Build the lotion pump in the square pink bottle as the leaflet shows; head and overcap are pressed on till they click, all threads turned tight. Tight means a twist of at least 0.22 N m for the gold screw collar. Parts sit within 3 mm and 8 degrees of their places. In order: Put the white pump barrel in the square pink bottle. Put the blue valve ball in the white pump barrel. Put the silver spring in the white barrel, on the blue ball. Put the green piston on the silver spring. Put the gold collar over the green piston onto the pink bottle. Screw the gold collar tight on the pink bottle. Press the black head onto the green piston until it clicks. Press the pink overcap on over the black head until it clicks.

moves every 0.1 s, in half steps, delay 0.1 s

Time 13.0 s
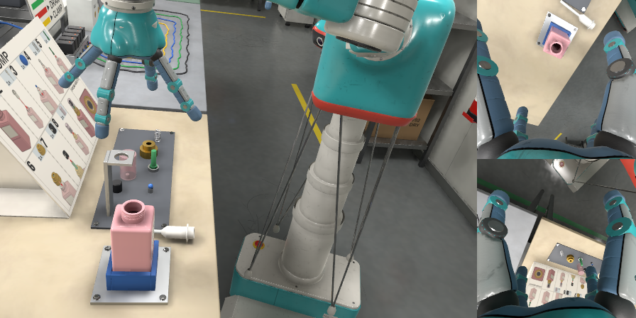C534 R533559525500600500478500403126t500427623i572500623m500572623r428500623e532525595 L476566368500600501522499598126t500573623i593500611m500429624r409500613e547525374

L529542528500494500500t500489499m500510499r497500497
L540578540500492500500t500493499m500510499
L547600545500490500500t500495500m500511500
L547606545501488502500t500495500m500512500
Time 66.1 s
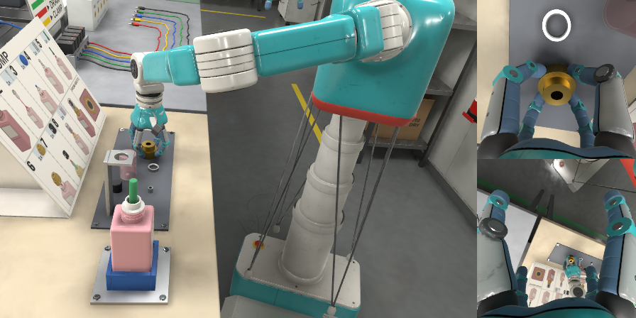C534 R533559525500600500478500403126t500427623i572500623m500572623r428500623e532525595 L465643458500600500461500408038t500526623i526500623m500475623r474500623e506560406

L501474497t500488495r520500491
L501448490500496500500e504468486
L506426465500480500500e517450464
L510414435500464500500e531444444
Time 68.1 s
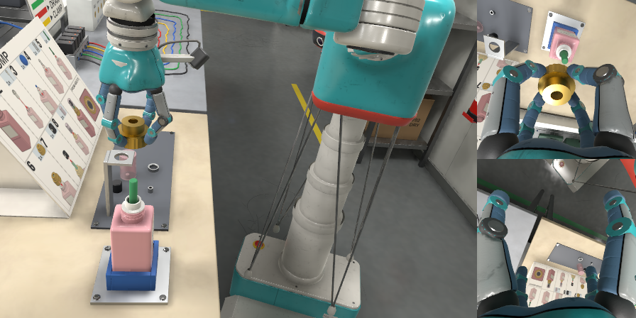C534 R533559525500600500478500403126t500427623i572500623m500572623r428500623e532525595 L477577369500600500593500463038t500526623i526500623m500475623r474500623e549526373

L501516490
hold
hold
hold
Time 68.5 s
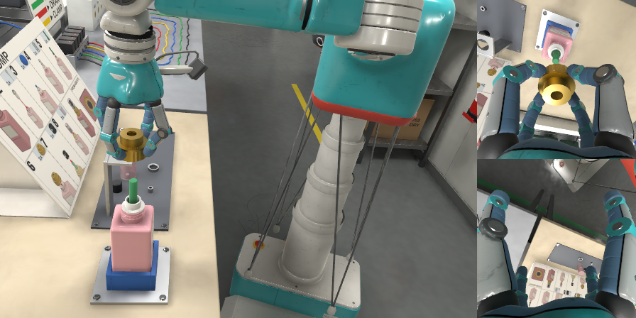C534 R533559525500600500478500403126t500427623i572500623m500572623r428500623e532525595 L477580367500600500593499464038t500526623i526500623m500475623r474500623e549527372

hold
hold
L501498502
hold
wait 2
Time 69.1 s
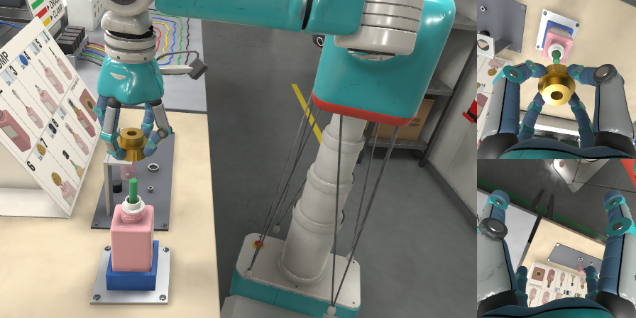C534 R533559525500600500478500403126t500427623i572500623m500572623r428500623e532525595 L477580367500600500593500464038t500526623i526500623m500475623r474500623e549527372

L503524501
L504550503
L503568501
L503576501
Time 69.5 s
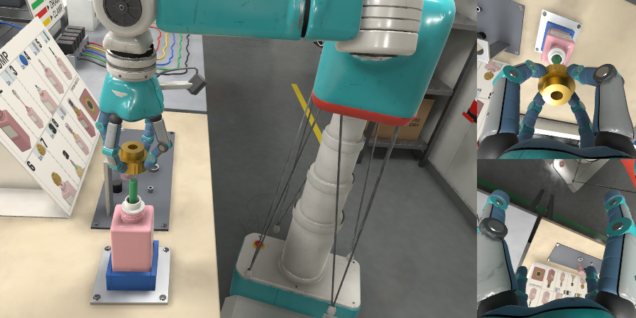C534 R533559525500600500478500403126t500427623i572500623m500572623r428500623e532525595 L477590367500600499593499464038t500526623i526500623m500475623r474500623e549528372

L503562501
L502542499
L502532499
L501530497
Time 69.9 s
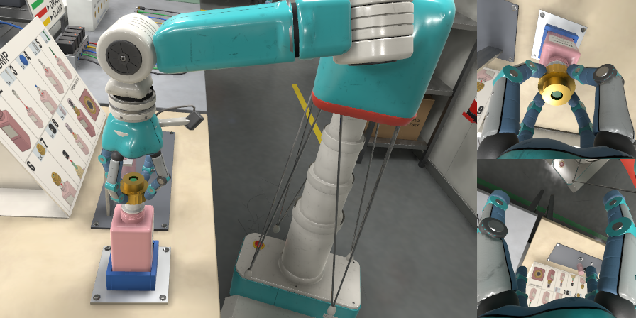C534 R533559525500600500478500403126t500427623i572500623m500572623r428500623e532525595 L477600367500600499593499464038t500526623i526500623m500475623r474500623e548530372

L499526498
L500520500
L503510501
hold
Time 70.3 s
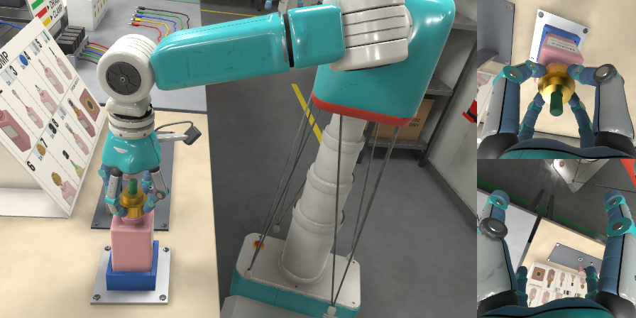C534 R533559525500600500478500403126t500427623i572500623m500572623r428500623e532525595 L477606367500600499593499464038t500526623i526500623m500475623r474500623e546532372

hold
hold
L500496500501520502500
L500498500501556502500
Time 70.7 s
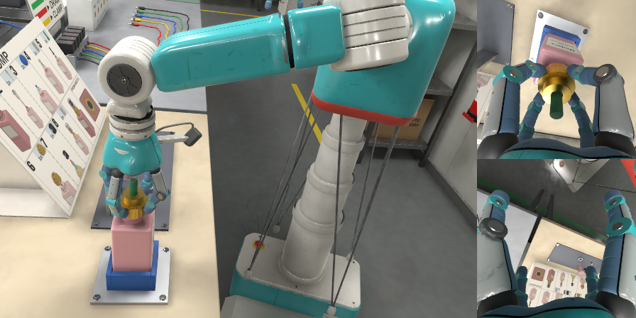C534 R533559525500600500478500403126t500427623i572500623m500572623r428500623e532525595 L477606367500600499593500462038t500526623i526500623m500475623r474500623e546532372

L502500499500582500500
L502502499500590500500
L502502499500590500500
L501502502500590500500
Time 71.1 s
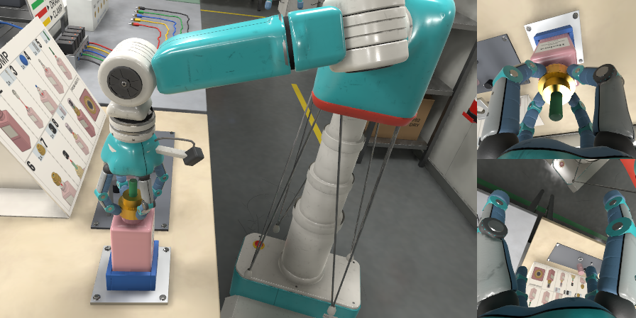C534 R533559525500600500478500403126t500427623i572500623m500572623r428500623e532525595 L477607367500600500547500412038t500526622i525500623m500475623r474500623e547532372

L501502502500590500500
L501502502500590500500
L501502502500590500500
L501500502500592500500
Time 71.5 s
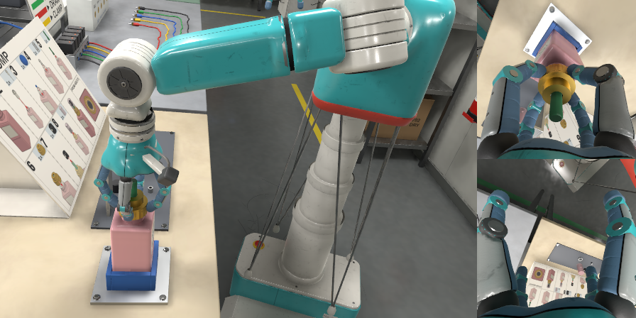C534 R533559525500600500478499403126t500427623i572500623m500572623r428500623e532525595 L477607367500600500489500401038t500526622i525500623m500475623r475500623e546532372

L501502502500592500500
L503502501498590501500
L503500501500590500500
L500502500500590500500
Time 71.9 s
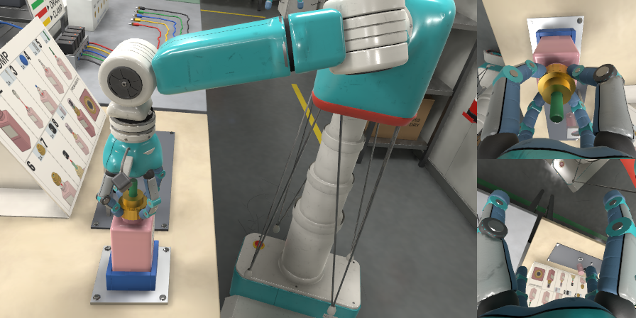C534 R533559525500600500478499403126t500427623i572500623m500572623r428500623e532525595 L477607367500600499428500430038t500526622i525500623m500475623r475500623e547533372

L500502500500590500500
L501500502500592500500
L501502502500592500500
L501502502500594500500
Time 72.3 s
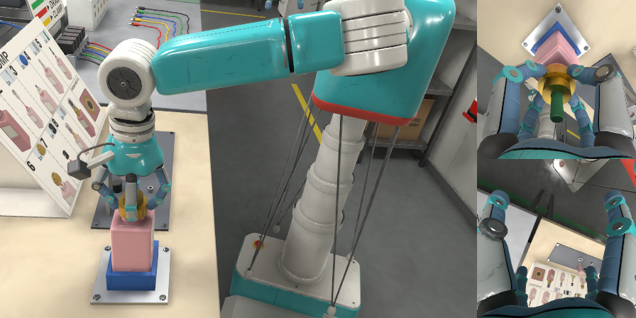C534 R533559525500600500478500403126t500427623i572500623m500572623r428500623e532525595 L477607367500600500400500492038t500526622i526500623m500475623r475500623e546533372

L501500502500594500500
L501502502500592500500
L501502502500592500500
L501500502500590500500
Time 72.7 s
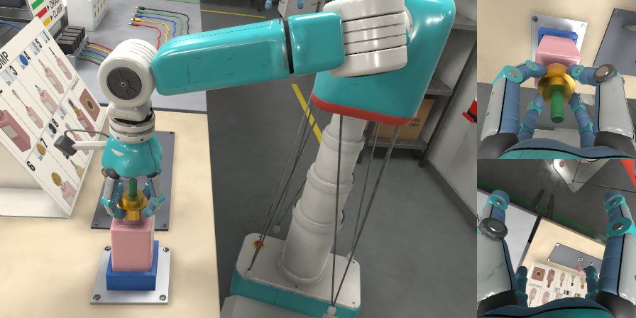C534 R533559525500600500478499403126t500427623i572500623m500572623r428500623e532525595 L477607367500600499419500558038t500526622i526500623m500475623r475500623e547533372

L503502501500590500500
L503502501500590500500
L501502502500590500500
L501502502500592500500
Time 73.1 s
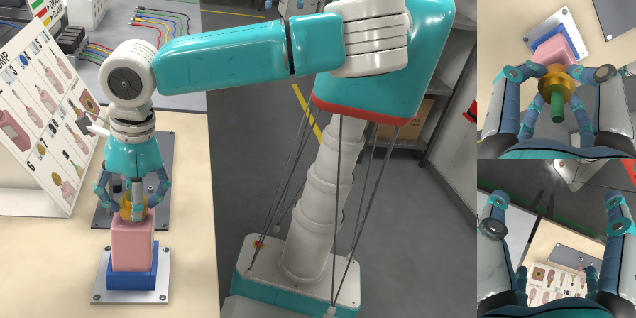C534 R533559525500600500478499403126t500427623i572500623m500572623r428500623e532525595 L477607367500600499474501597038t500526622i526500623m500475623r475500623e547534371

L502500499500592500500
L502500499500590500500
L501502502500590500500
L501500502500590500500
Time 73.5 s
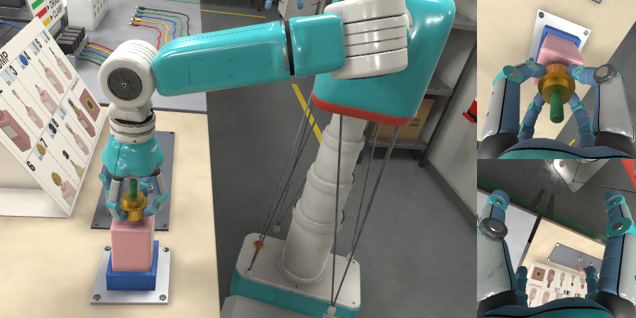C534 R533559525500600500478500403126t500427623i572500623m500572623r428500623e532525595 L477607367500600500542501591038t500526622i525500623m500475623r475500623e547534371

L501500502500590500500
L503502501500592500500
L503502501500574500500
L503502501500536500500
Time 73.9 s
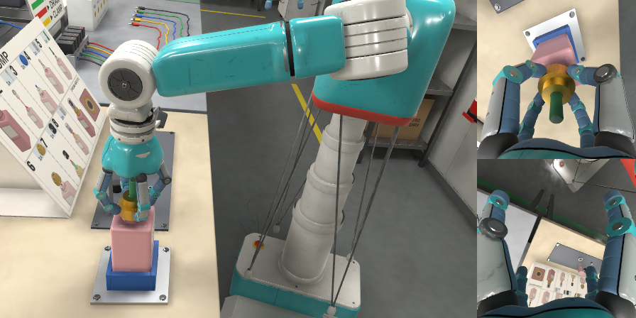C534 R533559525500600500478499403126t500427623i572500623m500572623r428500623e532525595 L477607367500600500589501545038t500526622i525500623m500475623r475500623e547534371

L501502502500510500500
hold
hold
L502498499500500500500
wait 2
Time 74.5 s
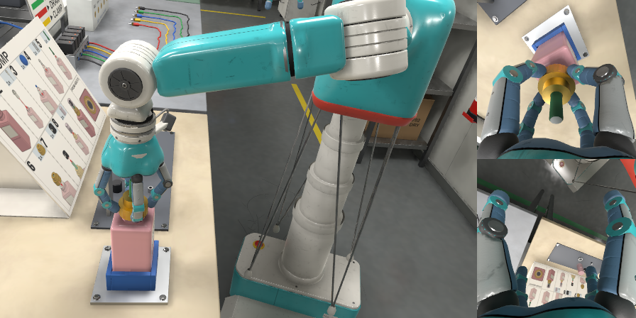C534 R533559525500600500478500403126t500427623i572500623m500572623r428500623e532525595 L477607367500600499593501536038t500526622i525500623m500475623r474500623e547534371

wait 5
Lt500491497i484500494m500514495r515500495
Lt500497499i495500498m500505498r505500498
Lt500501500i501500500m500499500r499500500
Lt500502500i502500500m500498500r498500500
Lt500503500i503500500m500497500r497500500
Lt500504500i504500500m500496500r496500500
Lt500505500i506500500m500495500r495500500
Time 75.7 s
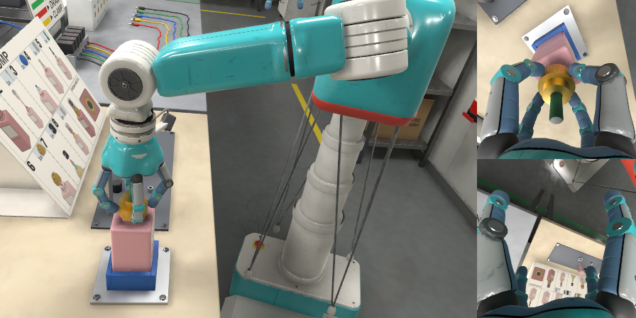C534 R533559525500600500478500403126t500427623i572500623m500572623r428500623e532525595 L477607367500600499593501536044t500529623i528500623m500472623r471500623e547534371

hold
Li503500500
hold
L500496500500492500500
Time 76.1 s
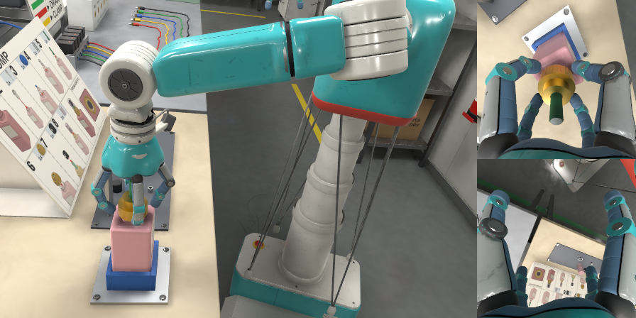C534 R533559525500600500478500403126t500427623i572500623m500572623r428500623e532525595 L477608367500600500593501536052t500533623i533500623m500467623r467500623e547534371

L500498500502452499500
L501500502502412499500
L503500501500394500500
L502498499500390500500
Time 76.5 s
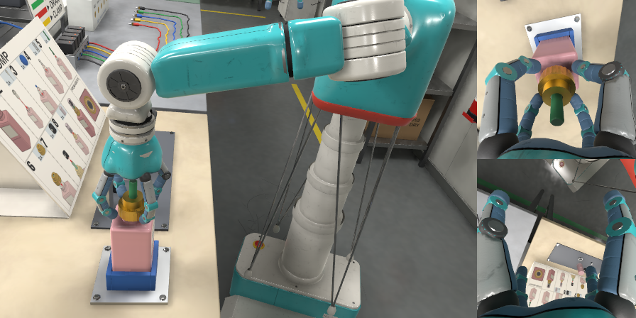C534 R533559525500600500478500403126t500427623i572500623m500572623r428500623e532525595 L477608367500600500568500573053t500533623i533500623m500467623r467500623e547535371

L502498499500390500500
L502498499500390500500
L500498500500390500500
L500496500500390500500
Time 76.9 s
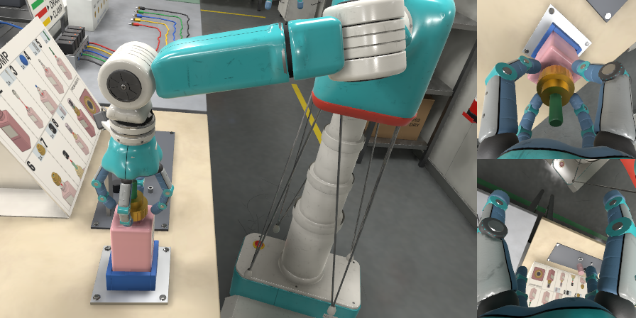C534 R533559525500600500478500403126t500427623i572500623m500572623r428500623e532525595 L477608367500600500480501598053t500533623i533500623m500467623r467500623e547535371

L503496501500390500500
L502498499501388502500
L502498499501388502500
L502498499502390499500
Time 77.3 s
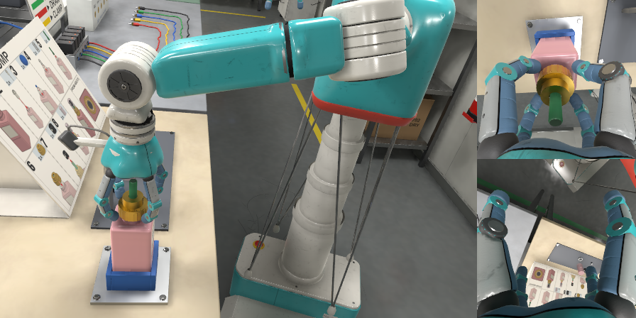C534 R533559525500600500478500403126t500427623i572500623m500572623r428500623e532525595 L477608367500600500419500559053t500533623i533500623m500467623r467500623e547535371

L501498502502390499500
L501498502500390500500
L502496499500390500500
L502496499500390500500
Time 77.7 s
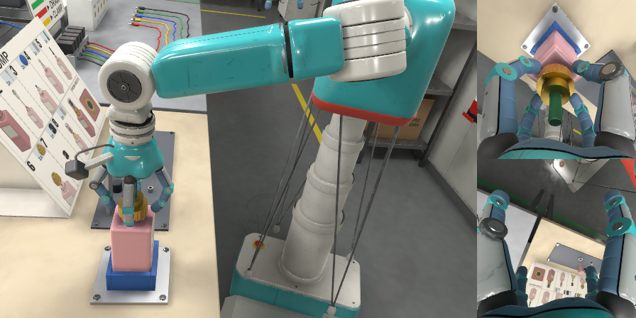C534 R533559525500600500478500403126t500427623i572500623m500572623r428500623e532525595 L477608367500600500402500480053t500533623i533500623m500467623r467500623e547535371

L502498499500390500500
L500498500500390500500
L500498500502390499500
L501496502502390499500e495494503
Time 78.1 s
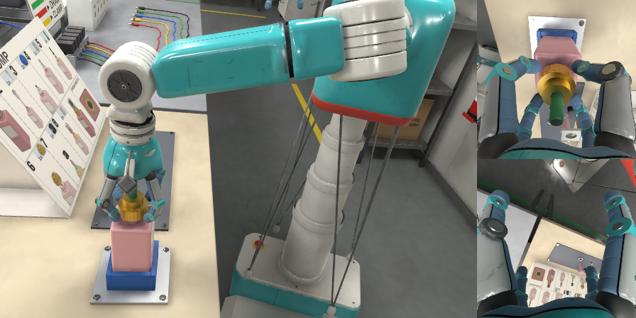C534 R533559525500600500478500403126t500427623i572500623m500572623r428500623e532525595 L477608367500600500450500414053t500533623i533500623m500467623r467500623e547535371

L503496501500388500500
L502496499500388500500
L502500499500390500500
L500498500500390500500
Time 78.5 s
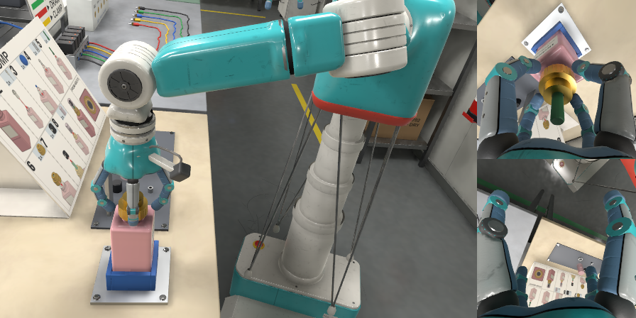C534 R533559525500600500478500403126t500427623i572500623m500572623r428500623e532525595 L477608367500600500541500409053t500533623i533500623m500467623r467500623e547534371

L501498502502390499500
L503496501502398499500t500497501i496500500m500504500r505500500
L502498499500436500500t500496501i495500500m500505500
Lt500496500i495500500r505500500
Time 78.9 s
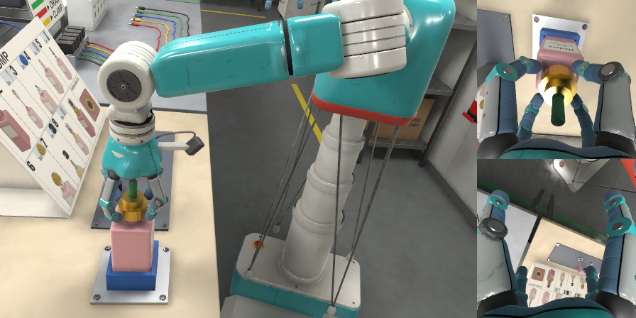C534 R533559525500600500478500403126t500427623i572500623m500572623r428500623e532525595 L477608367500600500589500454050t500532623i532500623m500468623r468500623e547534371

Lt500494500i495500500m500505500r505500500
L502496499500500500500t500494500i495500500m500505500r505500500
Lt500495500i495500500m500505500r506500500
Lt500499500i499500500m500501500r502500500
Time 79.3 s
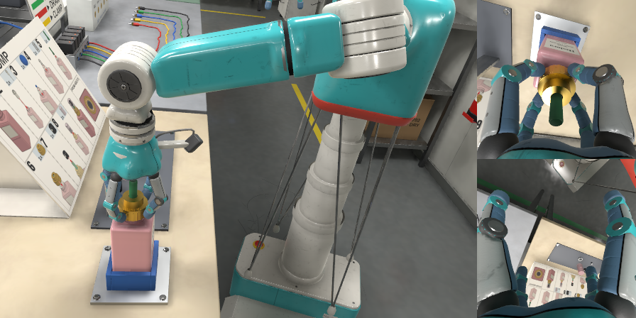C534 R533559525500600500478500403126t500427623i572500623m500572623r428500623e532525595 L477608367500600500590500457041t500527624i527500623m500473623r473500624e547534371

L501498502t500494497i492500497m500509497r509500496
Lt500488495i484500493m500516493r517500493
Lt500484493i479500490m500521490r522500490
Lt500485494i480500491m500520491r521500491
hold
Lt500490496i487500495m500513495r514500494
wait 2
L502496499500544500500m500514495
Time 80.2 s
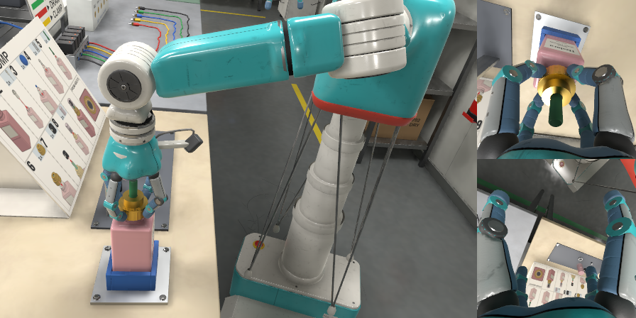C534 R533559525500600500478500403126t500427623i572500623m500572623r428500623e532525595 L477608367500600500590500457038t500526623i525500623m500474623r474500623e547534371

L502496499500586500500
L500498500500600500500
L502498499500602500500
L503496501501604502500
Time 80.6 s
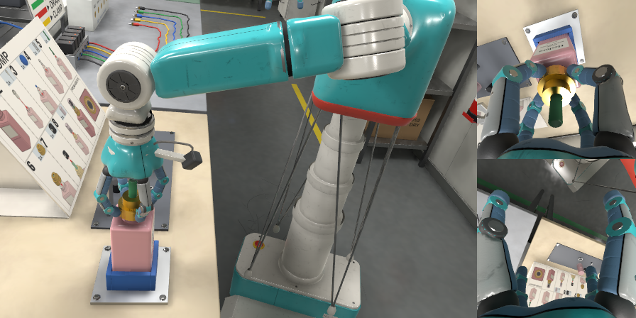C534 R533559525500600500478500403126t500427623i572500623m500572623r428500623e532525595 L477608367501600500549500413038t500526623i525500623m500474623r474500623e546534371

L503496501501604502500
L500498500498602501500
L500498500498602501500
L501496502500604500500
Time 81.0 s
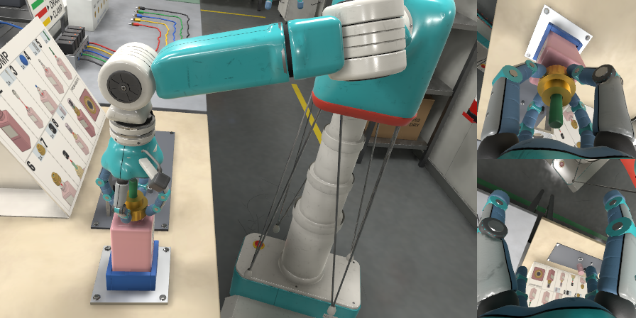C534 R533559525500600500478500403126t500427623i572500623m500572623r428500623e532525595 L477608367500600500464500407038t500526623i525500623m500474623r474500623e547535371

L503496501500604500500
L502498499500602500500
L502498499500602500500
L500498500501602502500
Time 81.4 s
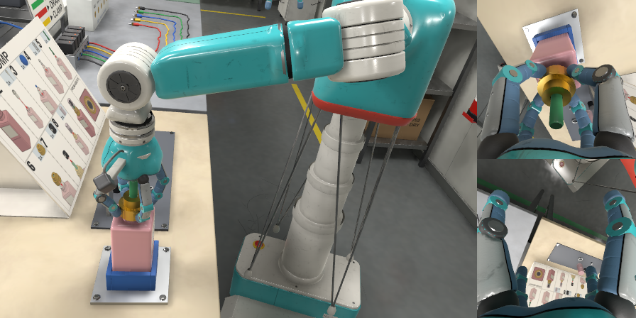C534 R533559525500600500478500403126t500427623i572500623m500572623r428500623e532525595 L477608367501600500413500450038t500526623i525500623m500474623r474500623e547535371

L502498499501602502500e501492502
L503496501500604500500
L501496502500604500500
L500498500500602500500
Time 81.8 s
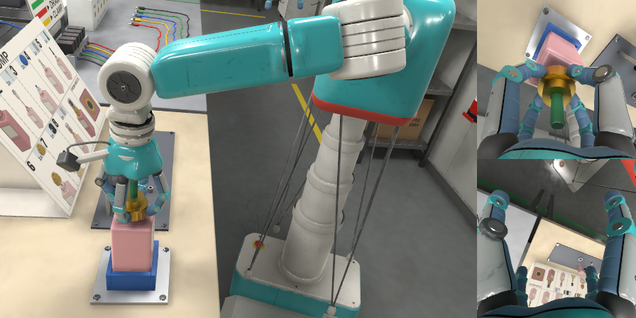C534 R533559525500600500478500403126t500427623i572500623m500572623r428500623e532525595 L477608367501600500403501526038t500526623i525500623m500474623r474500623e547534371

L502498499501602502500
L503498501501604502500
L503496501500604500500
L501496502500602500500
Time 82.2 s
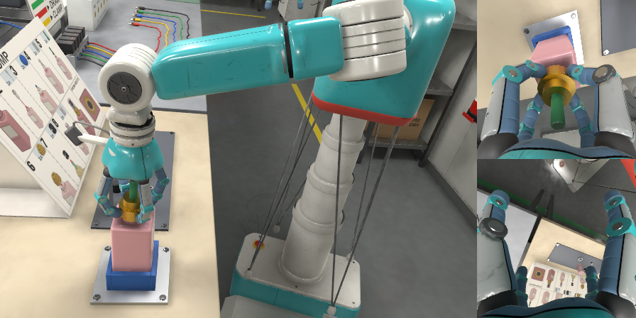C534 R533559525500600500478500403126t500427623i572500623m500572623r428500623e532525595 L477608367500600500459500591038t500526623i525500623m500474623r474500623e547535371

L500498500500602500500
L502498499500602500500
L503498501500604500500
L503496501500604500500
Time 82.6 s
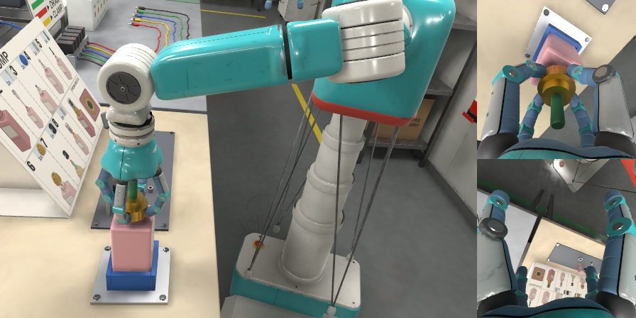C534 R533559525500600500478500403126t500427623i572500623m500572623r428500623e532525595 L477609367500600500525500597038t500526623i526500623m500474623r474500623e547535371

L502496499500602500500
L502498499501602502500
L502498499501596502500
L502496499500560500500
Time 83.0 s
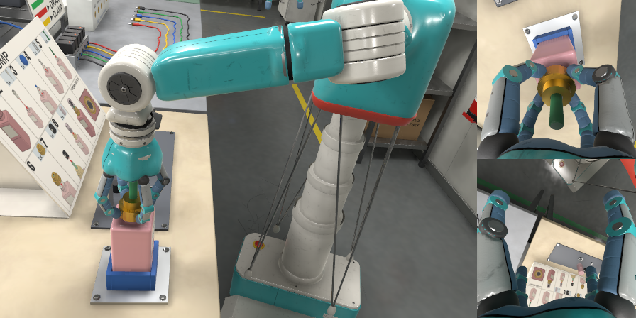C534 R533559525500600500478500403126t500427623i572500623m500572623r428500623e532525595 L477609367500600500590500544038t500526623i526500623m500474623r474500623e547535371

hold
L501496502
L501496502500500500500
hold
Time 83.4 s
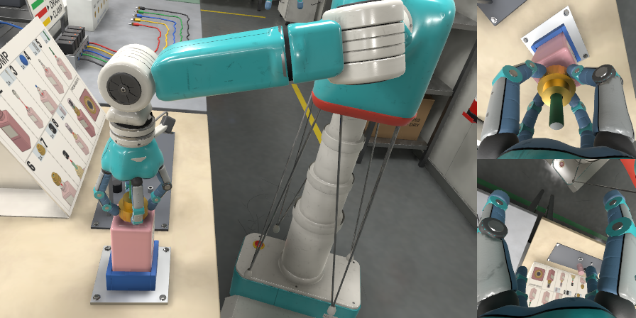C534 R533559525500600500478500403126t500427623i572500623m500572623r428500623e532525595 L477609367500600500593500536038t500526623i525500623m500474623r474500623e547535371

hold
Lt500495498i493500498m500507498r507500498
Lt500500501i499500500m500501500r501500500
Lt500501500i501500500m500498500r499500500
Lt500503500i503500500m500497500r497500500
L502498499t500504500i504500500m500496500r496500500
Lt500505500i505500500m500495500r495500500
hold
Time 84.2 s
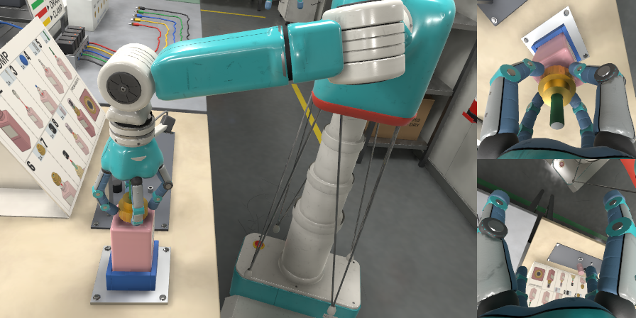C534 R533559525500600500478500403126t500427623i572500623m500572623r428500623e532525595 L477609367500600500593500536046t500530624i529500623m500470623r470500623e547536371

Li503500500
Li502500500
Lt500501500
L502498499500476500500
L502498499500432500500
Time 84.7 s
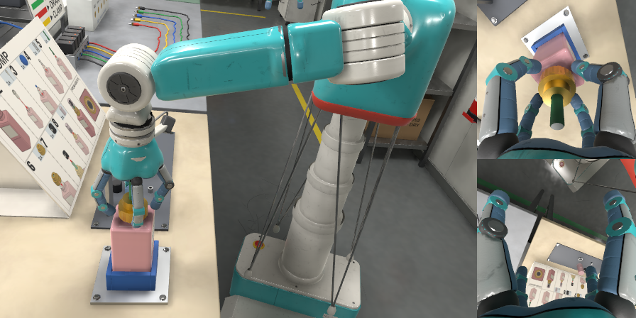C534 R533559525500600500478500403126t500427623i572500623m500572623r428500623e532525595 L477609367500600500593500536052t500533624i533500623m500467623r467500623e547536371

L500496500500402500500
L500496500500394500500
L503498501500394500500
L503498501500392500500
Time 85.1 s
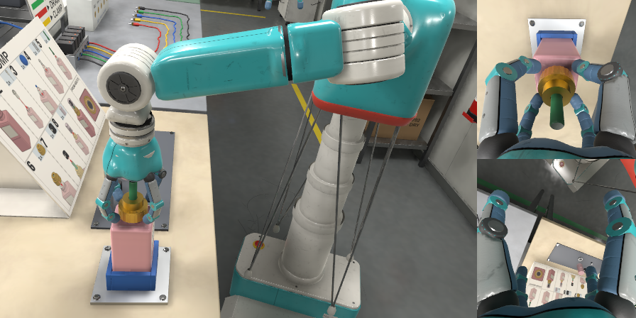C534 R533559525500600500478500403126t500427623i572500623m500572623r428500623e532525595 L477608367500600500544500590053t500533624i533500623m500467623r467500623e547536371

L502498499500392500500
L500496500500392500500e497490504
L500496500500392500500
L500496500500392500500
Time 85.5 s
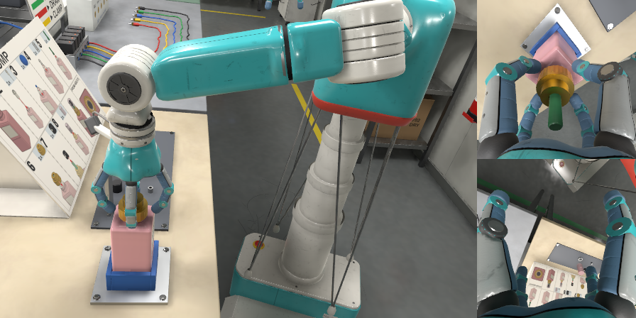C534 R533559525500600500478500403126t500427623i572500623m500572623r428500623e532525595 L477609367500600500474500597053t500533624i533500623m500467623r467500623e547535371

L503500501500394500500
L503498501501392502500
L502496499501392502500
L502496499502394499500
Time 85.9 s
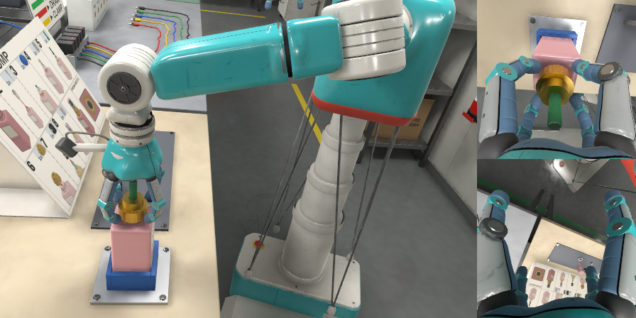C534 R533559525500600500478500403126t500427623i572500623m500572623r428500623e532525595 L477609367500600500412500547053t500533624i533500623m500467623r467500623e547534371

L500498500502392499500
L500498500500392500500
L503498501500392500500
L503498501500392500500
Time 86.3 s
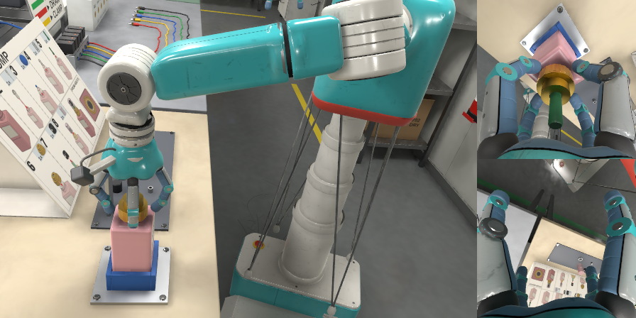C534 R533559525500600500478500403126t500427623i572500623m500572623r428500623e532525595 L477609367500600500405500468053t500533624i533500623m500467623r467500623e547534371

L500498500500392500500
L500498500500394500500
L500496500502394499500
L502496499502392499500
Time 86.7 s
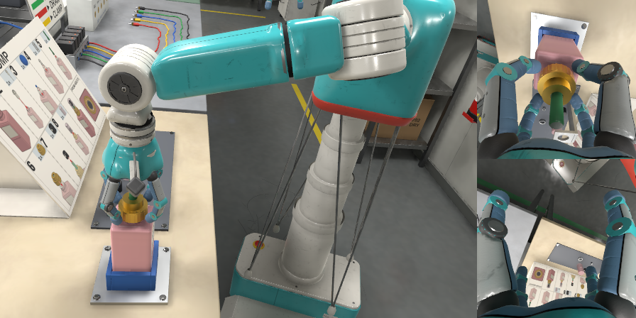C534 R533559525500600500478500403126t500427623i572500623m500572623r428500623e532525595 L477609367500600500468500405053t500533624i533500623m500467623r467500623e547534371

L503498501500416500500t500494500i495500500m500505500r505500500
L503498501500460500500
L502498499500490500500t500494500i495500500m500505500r505500500
Lt500494500i495500500m500505500r505500500
